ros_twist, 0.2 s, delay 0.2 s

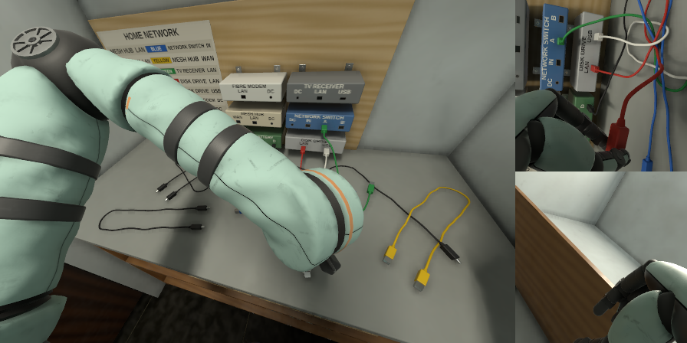R 541 -206 527, 92 38 10, -26 42 87, 16, tips 13 20 105, 12 60 105, 5 36 62. L 456 78 126, 17 52 -84, -97 24 -5, 1, tips 21 -31 104, 13 -51 107, 5 -37 53. Base. Head 17 27. Camera 246 26 414, 66 26 -70, 27 -96 -9

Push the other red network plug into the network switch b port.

right_twist: {linear: {x: 0.000, y: 0.000, z: 0.000}, angular: {x: 0.00, y: 0.00, z: 0.00}}
right_gripper: {position: 0.016}
right_thumb: {thumb_x: 0.000, thumb_y: 0.000, thumb_z: 0.000}
right_index: {index_x: 0.000, index_y: 0.000, index_z: 0.000}
right_middle: {middle_x: 0.000, middle_y: 0.000, middle_z: 0.000}
left_twist: {linear: {x: -0.049, y: 0.049, z: -0.173}, angular: {x: -0.10, y: 0.07, z: 0.91}}
left_gripper: {position: 0.000}
left_thumb: {thumb_x: 0.000, thumb_y: 0.000, thumb_z: 0.000}
left_index: {index_x: 0.000, index_y: 0.000, index_z: 0.000}
left_middle: {middle_x: 0.000, middle_y: 0.000, middle_z: 0.000}
cmd_vel: {linear: {x: 0.000, y: 0.000}, angular: {z: 0.00}}
head: {pan: 0.00, tilt: 0.00}
